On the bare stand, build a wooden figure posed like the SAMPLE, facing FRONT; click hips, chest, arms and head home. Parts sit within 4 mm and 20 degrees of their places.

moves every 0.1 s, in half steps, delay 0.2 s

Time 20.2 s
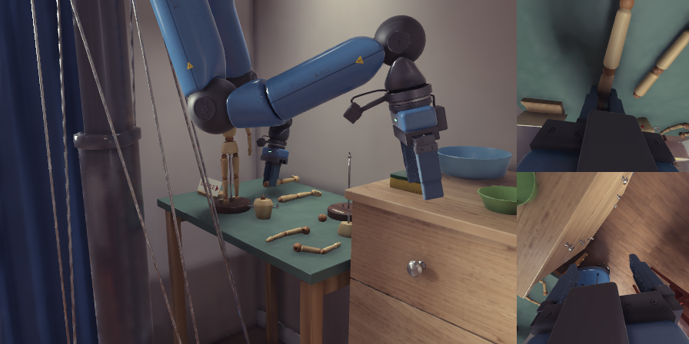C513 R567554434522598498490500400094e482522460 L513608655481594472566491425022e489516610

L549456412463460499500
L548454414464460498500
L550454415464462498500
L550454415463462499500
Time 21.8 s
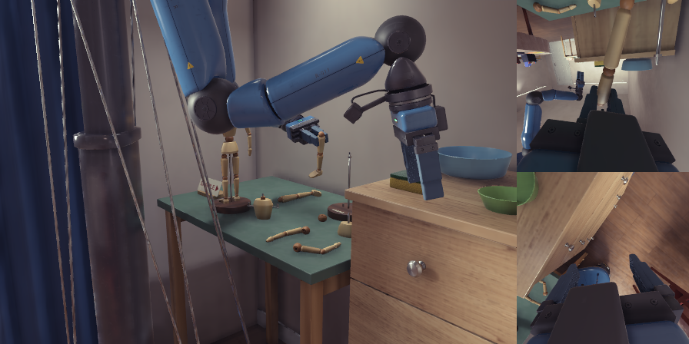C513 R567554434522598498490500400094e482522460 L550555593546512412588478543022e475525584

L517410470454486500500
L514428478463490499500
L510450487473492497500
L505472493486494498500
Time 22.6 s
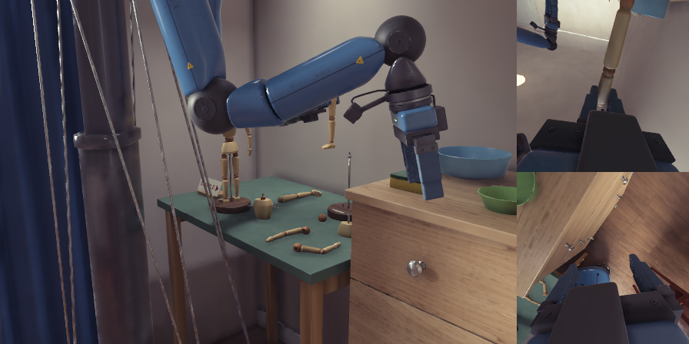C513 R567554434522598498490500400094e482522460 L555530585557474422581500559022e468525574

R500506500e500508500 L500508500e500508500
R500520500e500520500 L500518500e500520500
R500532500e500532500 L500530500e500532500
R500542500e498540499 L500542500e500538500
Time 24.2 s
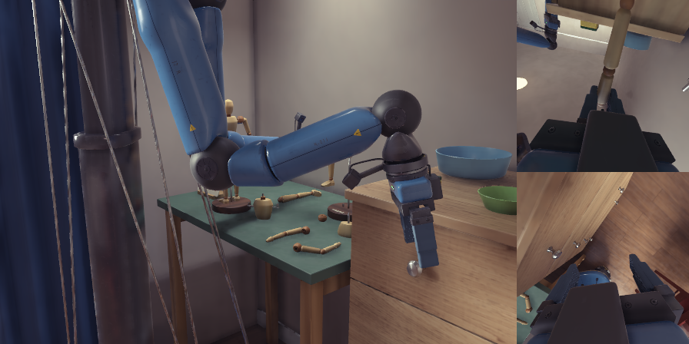C513 R567583434522598498490500400094e482551460 L555559585557474422581500559022e468554575

R498516499e503528499 L499516502e497530497
L500504500
hold
hold
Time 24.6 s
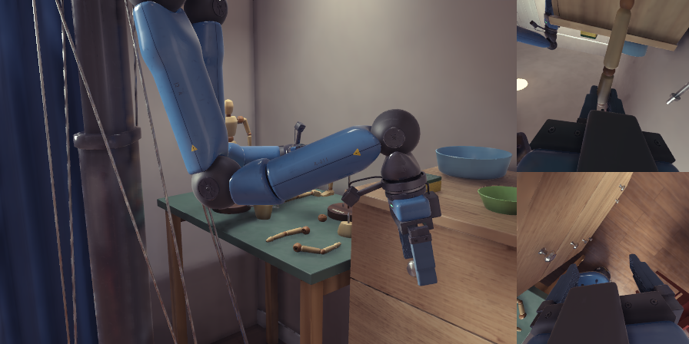C513 R567589434522598498490500400094e483557460 L555565585557474422581500559022e468561574

hold
hold
L511510535499498502500
L524522571499496502500
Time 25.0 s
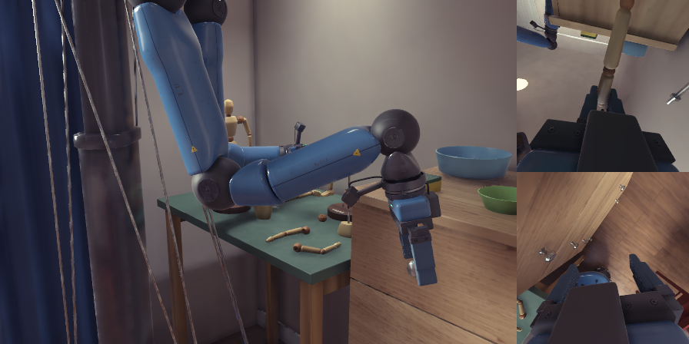C513 R567589434522598498490500400094e482557460 L555565585557474422581500559022e468560574

L536532589
R501500503 L543536593
L542532575
L535528545502500501500
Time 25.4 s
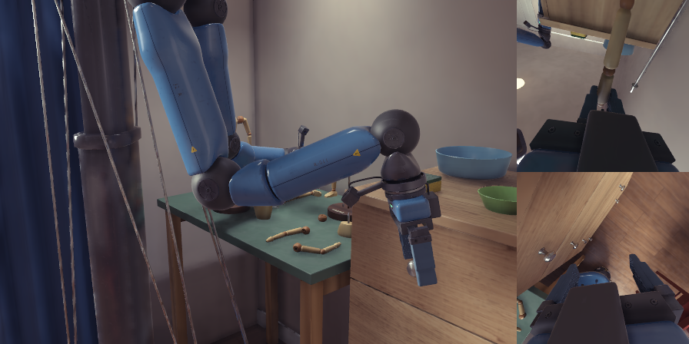C513 R567589434522598498490500400094e482557460 L562571603558473423580501560022e481558590

L525522513
L516516494502500501500
L507512488
L506508492
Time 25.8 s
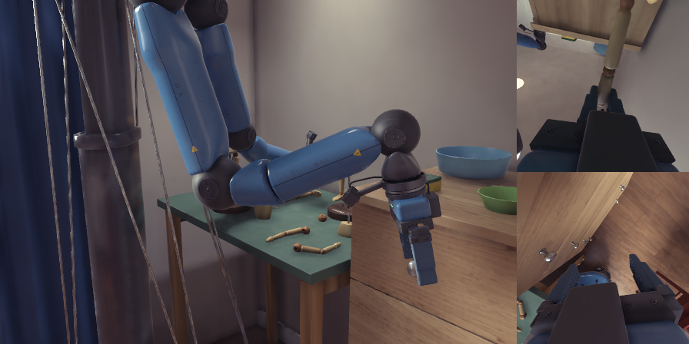C513 R567589434522598498490500400094e482557460 L568576608558474423580500560022e488555599

hold
hold
hold
hold
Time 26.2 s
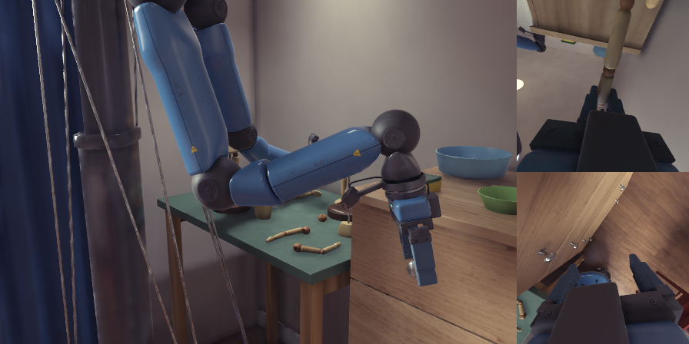C513 R567589434522598498490500400094e482557460 L569577607558474423580500560022e489555599

hold
L498502499501502498500
L498506499499506497500
L500508500
L500510500
L500508500
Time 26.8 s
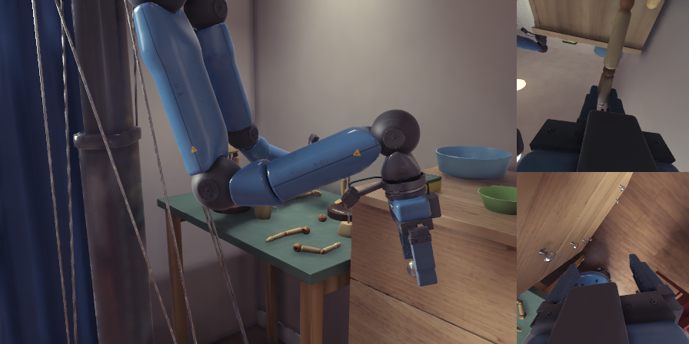C513 R567589434522598498490500400094e482557460 L569578607556473421582500558022e491554601

L500508500
L498508499
L498508499
L500510500
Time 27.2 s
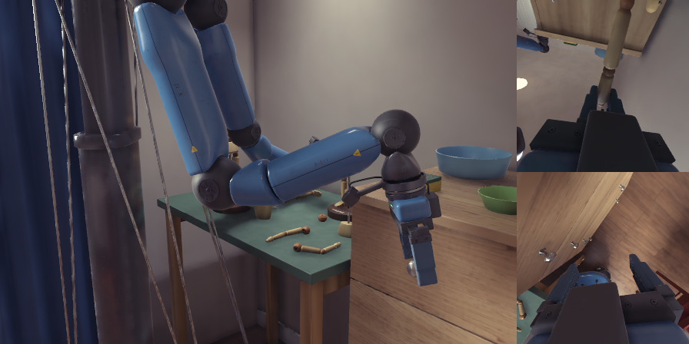C513 R567589434522598498490500400094e482557460 L569580607556473421582500558022e492553602

L500508500
L500506500502500501500
hold
hold
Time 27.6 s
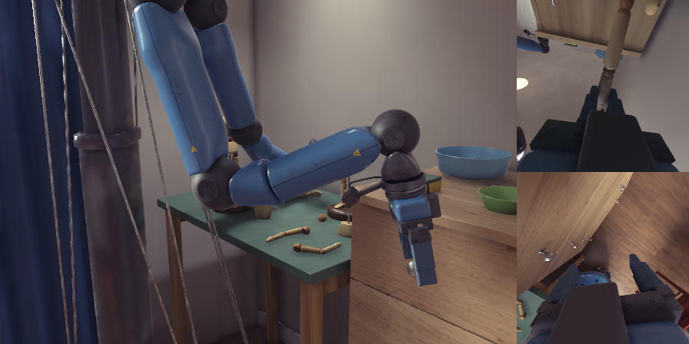C513 R567589434522598498490500400094e482557460 L568581607556473421582499558022e493553603

L502500501500500500500
hold
hold
hold
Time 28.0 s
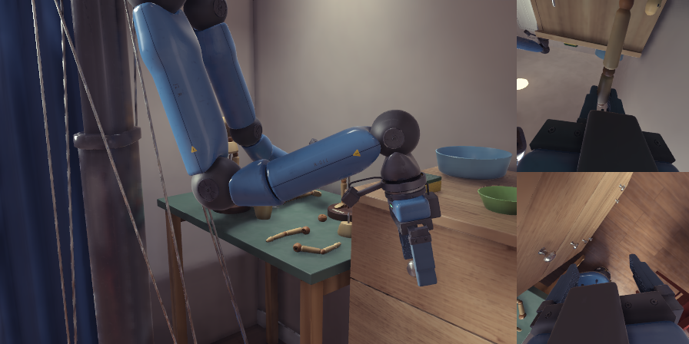C513 R567589434522598498490500400094e482557460 L569581607555473421582499558022e493553603

hold
L500500500500500500515
hold
hold
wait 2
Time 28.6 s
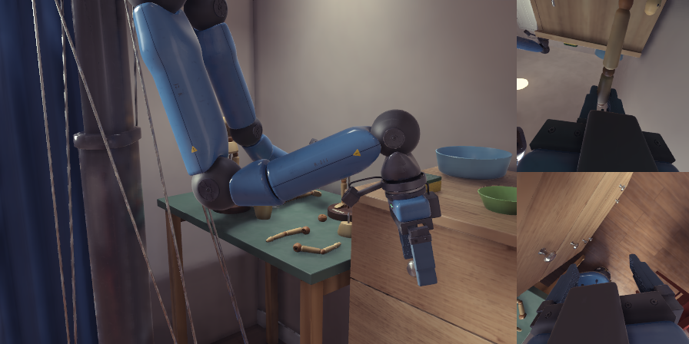C513 R567589434522598498490500400094e482557460 L569581607556473421582499558031e493553603

hold
L496502505
L485510520502500501500
L475518533506500501500
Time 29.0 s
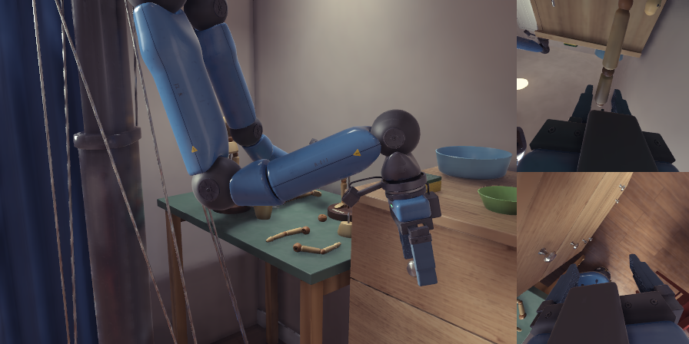C513 R567589434522598498490500400094e482557460 L568582607555473421582499558037e493553603

L474524535520504500500
L479528528534510497505
L488530517543512497500
L493530510547512496500
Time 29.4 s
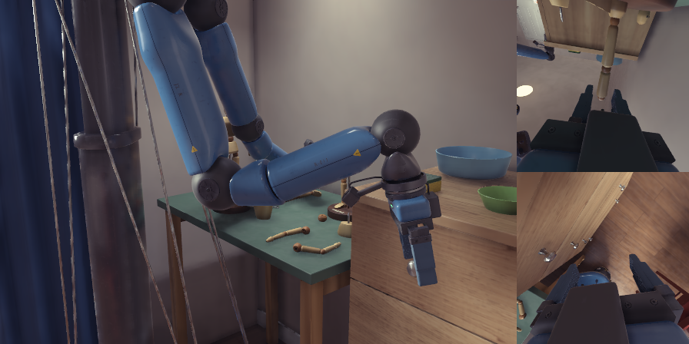C513 R567589434522598498490500400094e482557460 L563587614553484416583490554037e494549611

L494530508550512495500
L494528508548514495500
L493526512548516495500
L492526518548518495500
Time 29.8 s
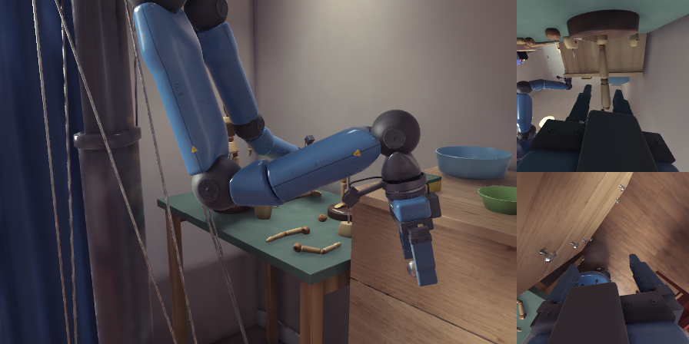C513 R567589434522598498490500400094e482557460 L562594616544515411587470538042e494549610

L489526521545518496500
L487524525544520495500
L486524527544522495500
L486522529545524496500
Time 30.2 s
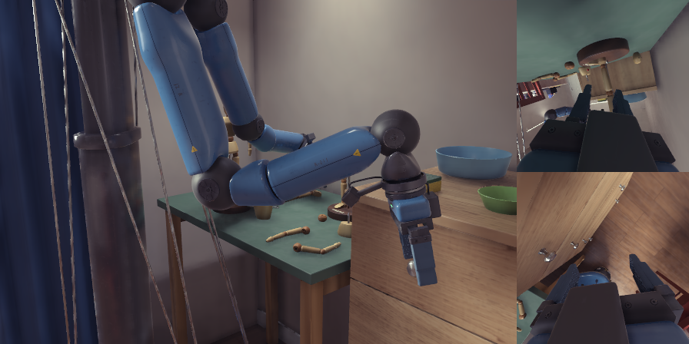C513 R567589434522598498490500400094e482557460 L560599621533544416589457512042e494550609

L483520530545524496500
L483516530544524495500
L479512533543524497500
L475510533544524499500
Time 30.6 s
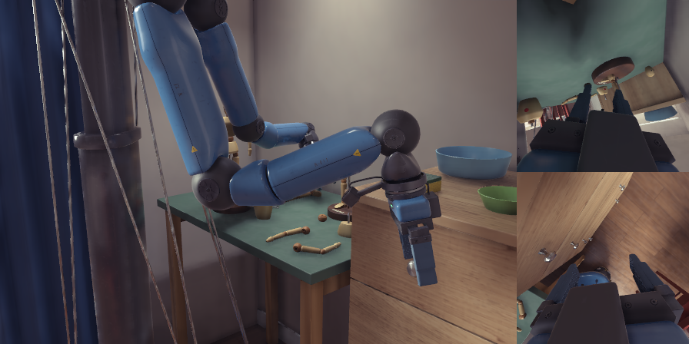C513 R567589434522598498490500400094e482557460 L556604628521569431587454480042e494551607

L472506534544526499500
L470502535544526499500
L467502536543526501500
L470504539540526502500
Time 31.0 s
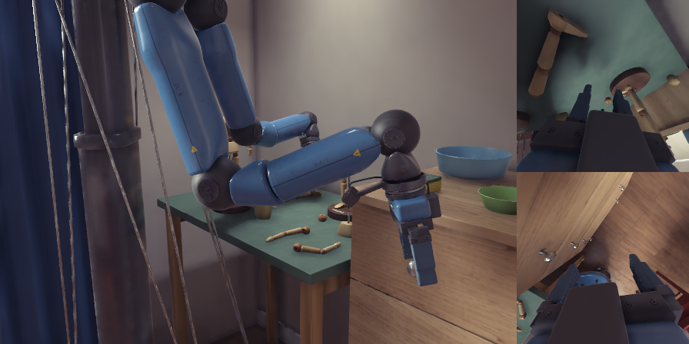C513 R567589434522598498490500400094e482557460 L550605636511589455579465450042e491554601

L472510545540528502500
L475518548539528501500
L481522549533526503500
L486524542526522505500
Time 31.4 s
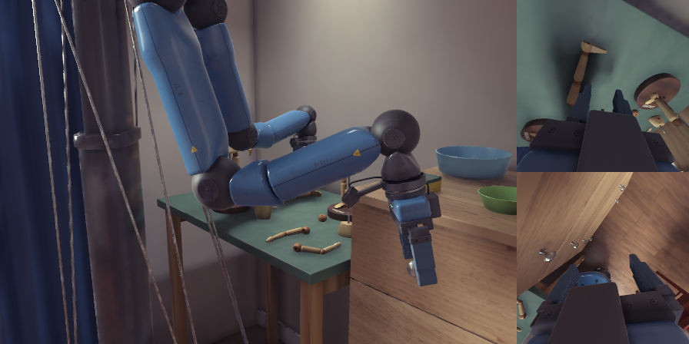C513 R567589434522598498490500400094e482557460 L544608646504599483566485427042e488556596

L494520530518514503500
L498514521511510500500
L498510514507506499500
L497506507504504500500
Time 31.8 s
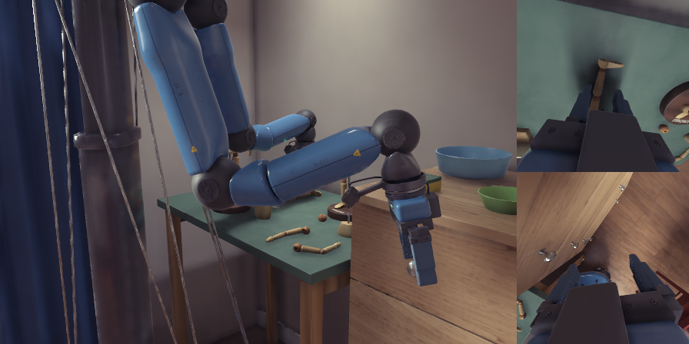C513 R567589434522598498490500400094e482557460 L542612653500600498556498417042e487556596

L498502504
L500500500502500501500
hold
hold
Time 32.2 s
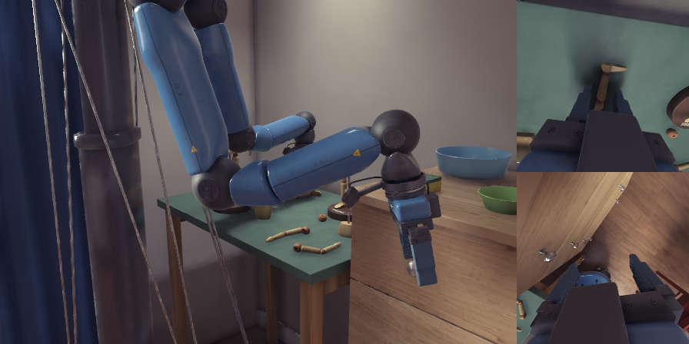C513 R567589434522598498490500400094e482557460 L542613654500600500555500416042e487556595

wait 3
L501498498
hold
hold
L500518500
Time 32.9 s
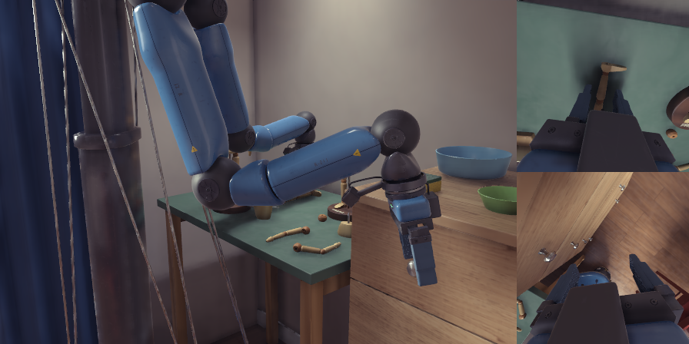C513 R567589434522598498490500400094e482557460 L542613654500600500555500417042e487556595

L500536500
L500534500
L500524500500500500460
L500514500500500500460
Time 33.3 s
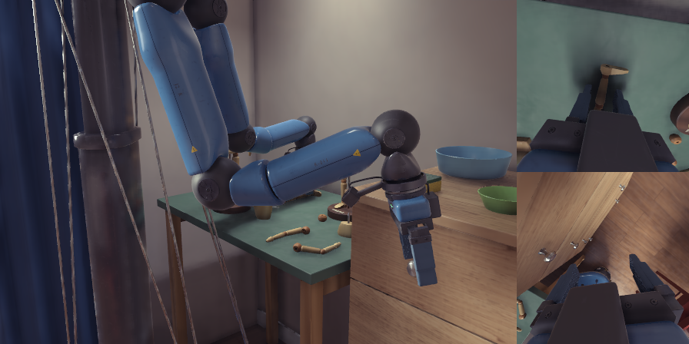C513 R567589434522598498490500400094e482557460 L542618654500600500555500417042e487556595

L500510500500500500460
hold
L500500500500500500467
hold
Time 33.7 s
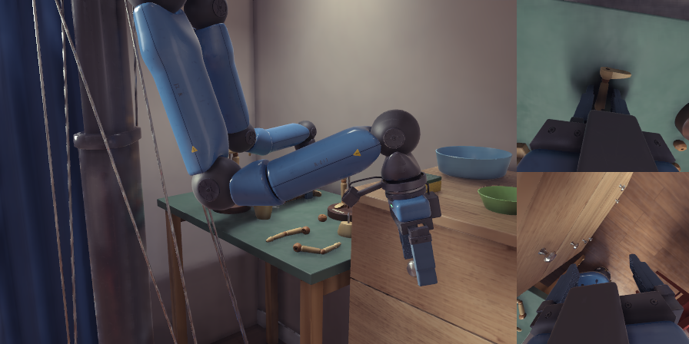C513 R567589434522598498490500400094e482557460 L542621654500600500555500417019e488556595

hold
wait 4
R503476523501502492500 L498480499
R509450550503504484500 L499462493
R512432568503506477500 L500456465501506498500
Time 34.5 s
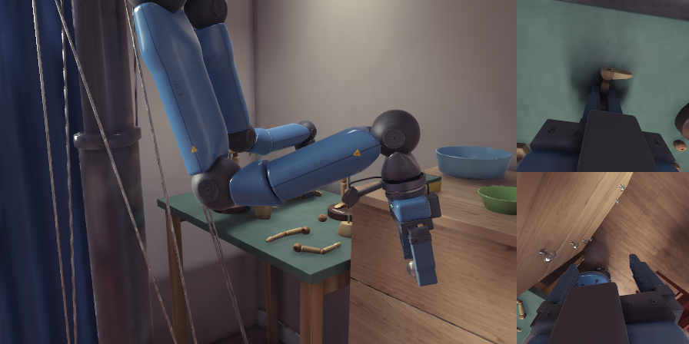C513 R567588434522597498490500401094e482557460 L542620654500600500555500417015e487556595

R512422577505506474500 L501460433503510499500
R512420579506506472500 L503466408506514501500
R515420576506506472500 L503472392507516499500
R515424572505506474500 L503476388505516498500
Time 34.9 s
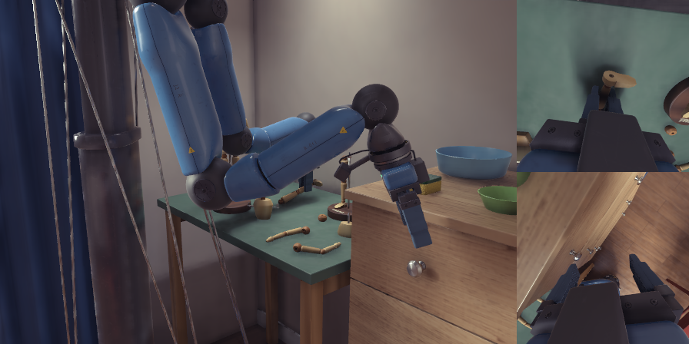C513 R570572450540592499486504401094e478558465 L542611643501600502551502414018e482559586

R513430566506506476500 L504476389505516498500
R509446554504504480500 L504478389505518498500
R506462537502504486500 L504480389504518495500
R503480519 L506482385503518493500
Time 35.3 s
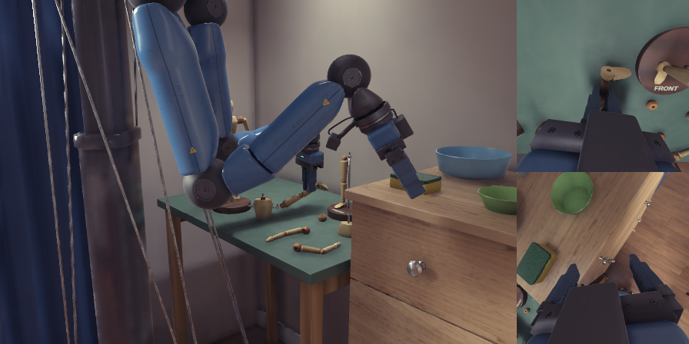C513 R573557465556583499483511402094e477558468 L543606619502600508539506408014e471560576

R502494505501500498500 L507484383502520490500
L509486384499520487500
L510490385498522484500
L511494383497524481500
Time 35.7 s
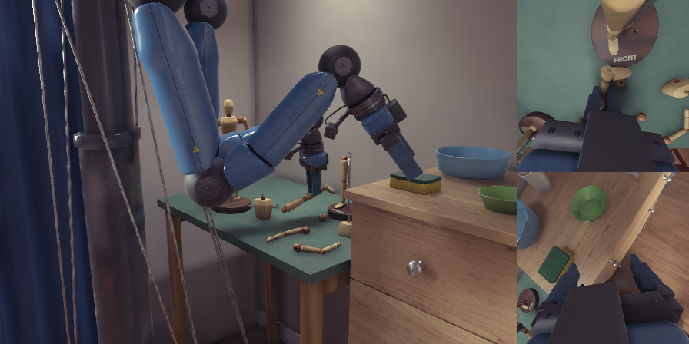C513 R573553469560580499482512402094e478558468 L544602594510599510526508404014e460560574

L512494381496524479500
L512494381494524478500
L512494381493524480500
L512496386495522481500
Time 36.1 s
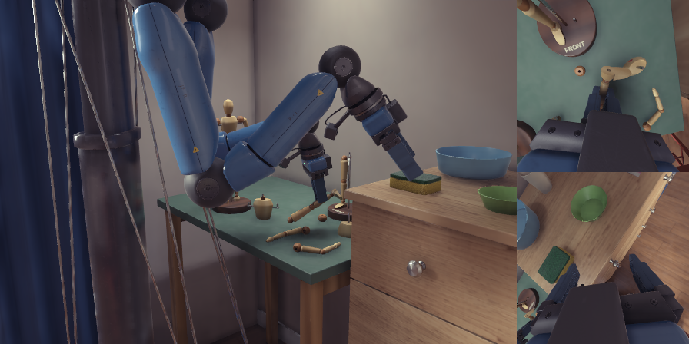C513 R573553469560580499482512402094e478558468 L546600568526596506510504401014e454559579

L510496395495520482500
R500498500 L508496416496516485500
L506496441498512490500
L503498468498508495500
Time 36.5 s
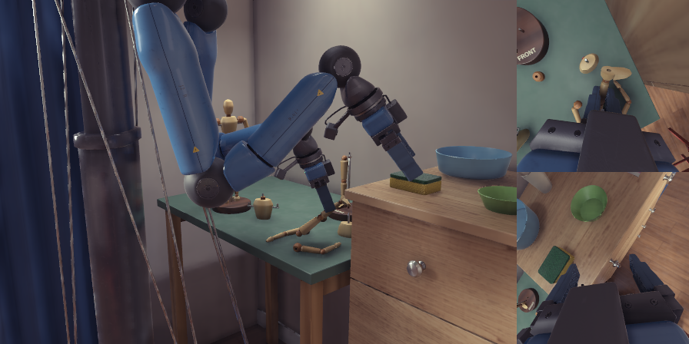C513 R573553469560580499482512402094e478558468 L548599544539592498494501400014e456559583

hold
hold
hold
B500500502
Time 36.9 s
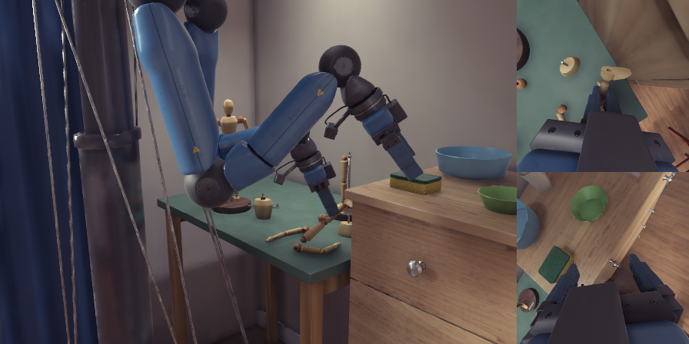C513 R573553469560580499482512402094e478558468 L549598539542590496490500401014e457559583

B499499509
B497499518
B495498528
B494498537
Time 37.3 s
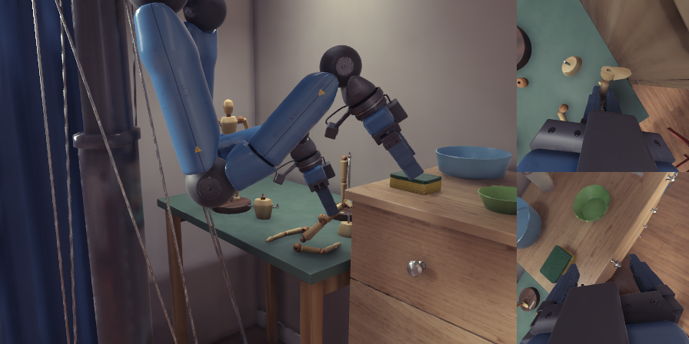C513 R575553472560580501485512402094e479558469 L548598541542591497493500400014e455559583

B493497546
B493496554
B492496560
B491495566
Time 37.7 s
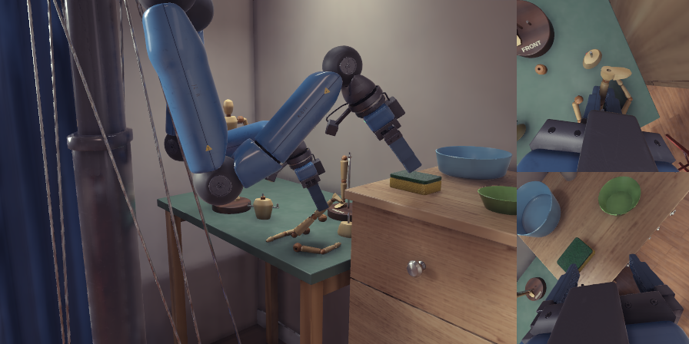C513 R577553490560580509499512401094e483558473 L541598554542590503506500400014e443559583

B489495571
B489495575
B489495577
B501500493
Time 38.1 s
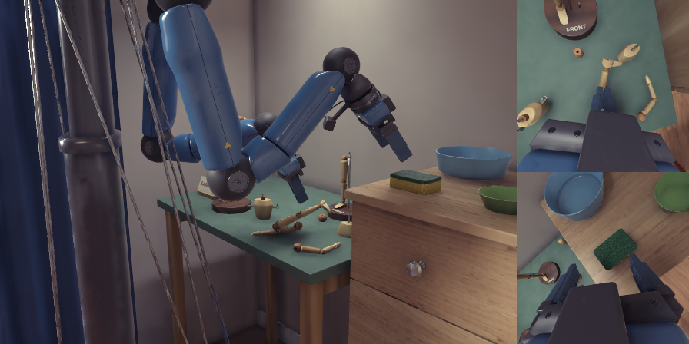C513 R577553518556580522520512403094e488558481 L528598573541591512528500404000e426559579

hold
hold
hold
hold
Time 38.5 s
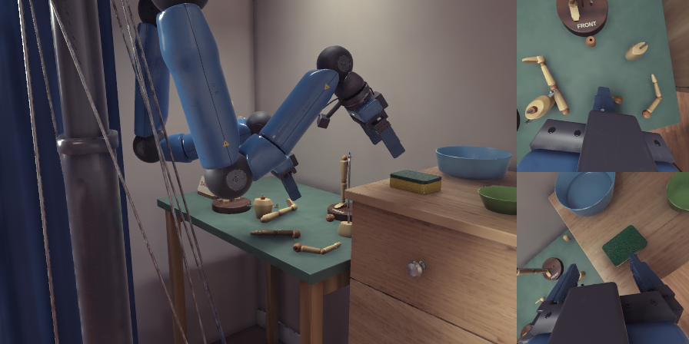C513 R577553515556580521518512402094e488558481 L529598571541591511526500404000e427559580

hold
hold
hold
hold
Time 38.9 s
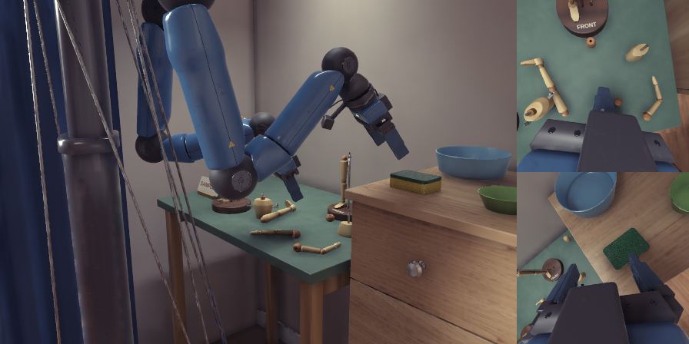C513 R576552516557580521519512403094e488558481 L528598572541590511527500404000e427559580

hold
hold
hold
hold
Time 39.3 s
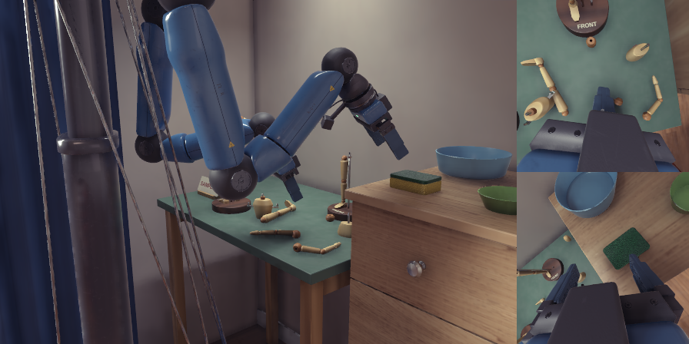C513 R577553516556580521519512403094e488558481 L529598572541591511527500404000e427559580

hold
hold
hold
B499497505
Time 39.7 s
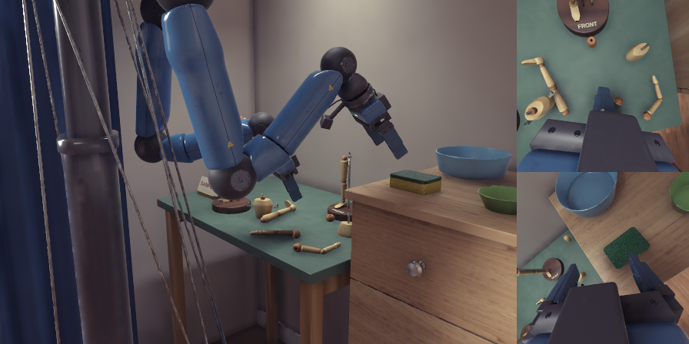C513 R577553516556580521519512403094e488558481 L528598572541590511527500404000e427559580

B498492516
B497485529
B497478542
B496471552
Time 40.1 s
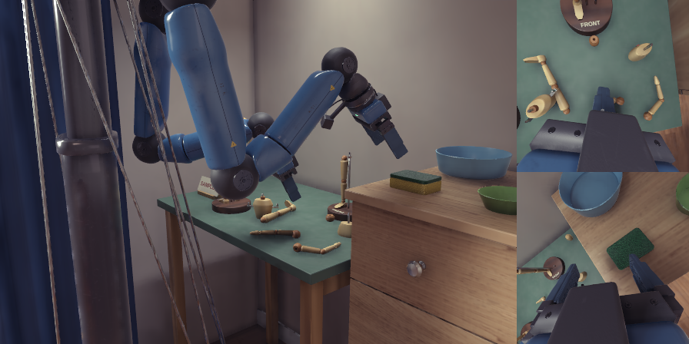C513 R577553520555580523523512404094e490558480 L526598573540591513531500405000e424559576

B495467561
B495464567
B495462572
B495461573
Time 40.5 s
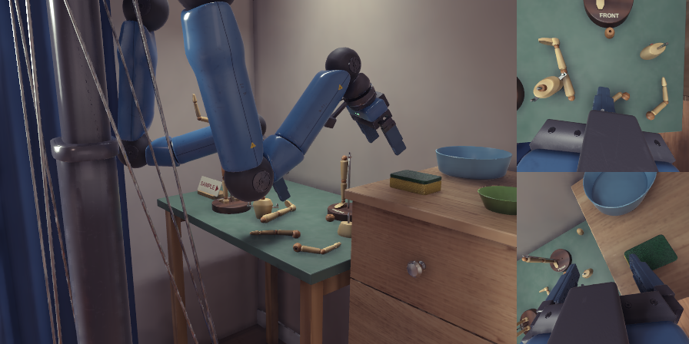C513 R577553531550580533541512409094e499558476 L517598574537590520548500412000e417559559

B496462572
B496464568
B496467563
B496471555
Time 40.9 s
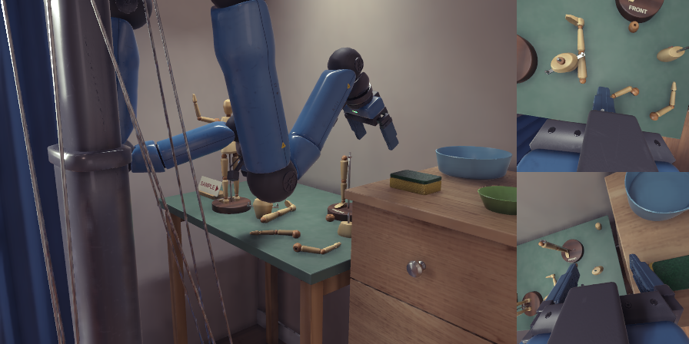C513 R575553545542580544560512421094e510558474 L507598574532590528566500425000e412559537

B497477546
B497483534
B498489521
B499496508
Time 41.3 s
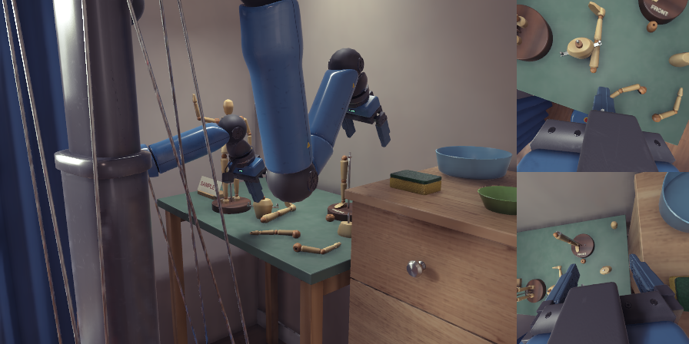C513 R571553554535580549570512430094e518558475 L500598573527590533576500435000e412559522

hold
hold
hold
hold
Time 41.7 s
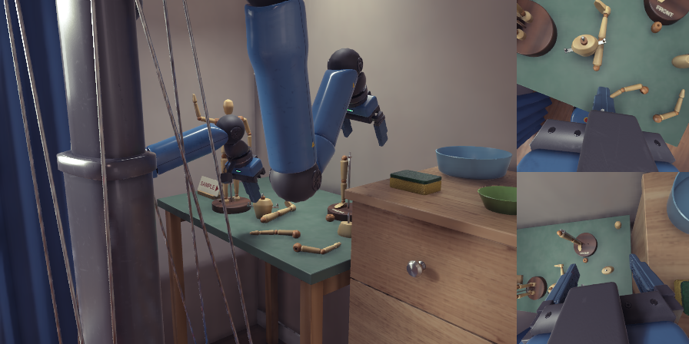C513 R571553555534580550571512431094e518558475 L499598573527590533577500437000e412559521

hold
L519496528496500505540
L538492558492502508540
L553492579489502510540
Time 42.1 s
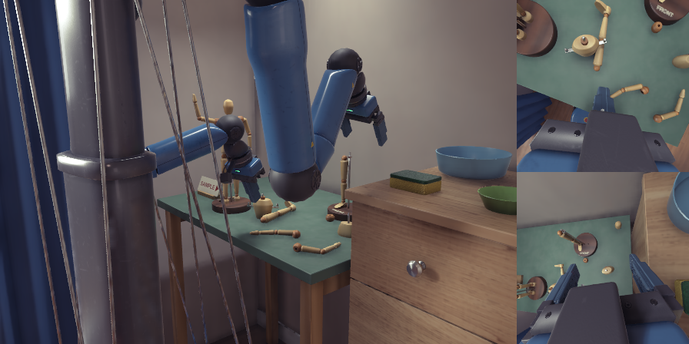C513 R571553555534580550571512431094e518558475 L501598575526591532577500436000e415560522

L560496589488502512540
L559510591488502512539
L552528586490500509500
L539544562493498506500
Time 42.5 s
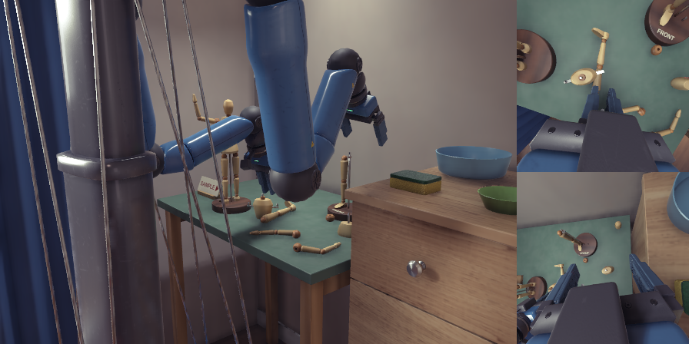C513 R571553555534580550571512431094e518558475 L513598594518596523576501435032e438559536

L522552540
L510544522498498499500
L506532511
L504522506
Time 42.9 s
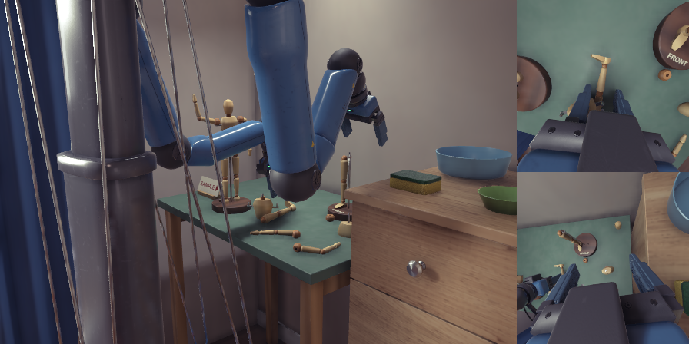C513 R571553555534580550571512431094e518558475 L519608604515597519577501436042e447556544

L502514505
L501506503
hold
hold
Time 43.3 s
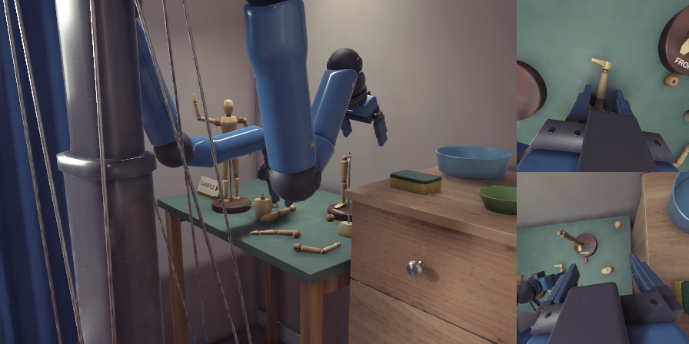C513 R571553555534580550571512431094e518558475 L520612606516597519577500436042e448555545

hold
L502516505
L505534509
L505532509
L504522506500500500460
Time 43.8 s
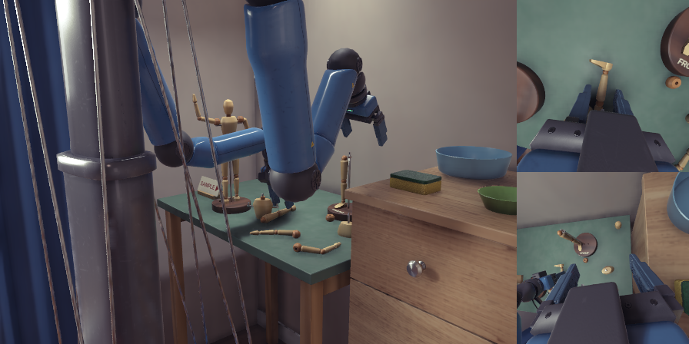C513 R571553555534580550571512431094e518558475 L521616607516597519577500436042e449555546

L502516501500500500460
L502510501500500500460
hold
L500500500
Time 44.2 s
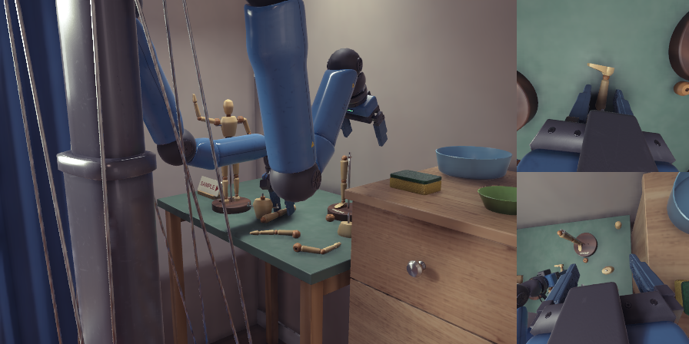C513 R571553555534580550571512431094e518558475 L521620607516597519577500436042e450554547

L498500499500500500469
hold
hold
hold
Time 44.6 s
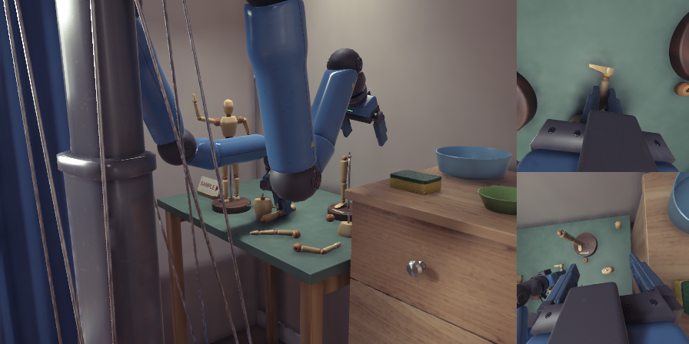C513 R571553555534580550571512431094e518558475 L521620607516597519577500436016e450554547

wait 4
R488494503502486494460 L514496487
R475488509506472487460 L531486474
R466484514507462483460 L540460467496498498500
R459486515508458482500 L543438466491494496500
R455488520509456480500 L534440471478486491500
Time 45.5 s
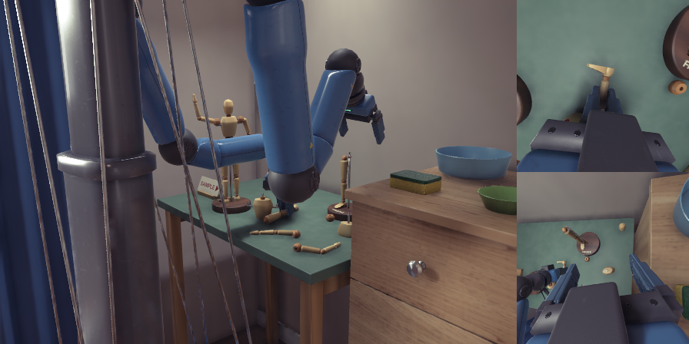C513 R567551556532576556581509442094e516559472 L525617604516597519577500436016e452554546

R453492523509456478464 L525454478466476488500
R454494526509456478500 L522460485461472485500
R455496524508458477500 L522462485461472485500
R458498521507464479500 L522460483461474485500
